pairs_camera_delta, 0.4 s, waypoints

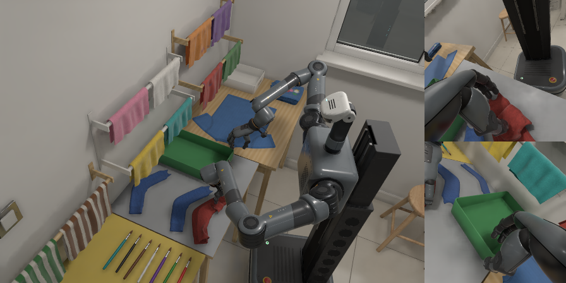R 131 24 1760, -6 73 69, -100 -9 0, 40, tips 17 19 123, 26 75 124, 6 75 124, -15 75 121. L 46 265 1636, -18 77 61, -77 28 -58, 56, tips 17 -11 124, 27 -82 125, 6 -84 125, -16 -83 121. Base. Camera 1346, 7 -73 -68

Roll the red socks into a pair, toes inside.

R: position x=+0 y=+0 z=+0 grip=+1 thumb thumb_x=+0 thumb_y=+0 thumb_z=+0 index index_x=+0 index_y=+0 index_z=+0 middle middle_x=+0 middle_y=-1 middle_z=+0 ring ring_x=+0 ring_y=+0 ring_z=+0 | L: position x=+2 y=+9 z=+11 grip=-10 thumb thumb_x=+0 thumb_y=-6 thumb_z=-1 index index_x=+0 index_y=+5 index_z=+0 middle middle_x=+0 middle_y=+4 middle_z=+0 ring ring_x=+0 ring_y=+6 ring_z=+0 | base forward=+0 left=+0 turn_left=+0.0
